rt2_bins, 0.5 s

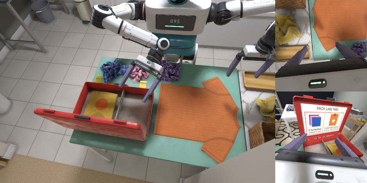R 556 -150 244, 83 -41 -38, -45 -90 0, 128. L 344 363 184, 8 -9 -99, 12 -99 10, 128. Base. Camera 932 14 932, -48 -18 -86, -19 98 -9

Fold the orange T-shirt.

0 128 128 128 128 128 128 0 158 143 122 92 111 163 0 128 128 128
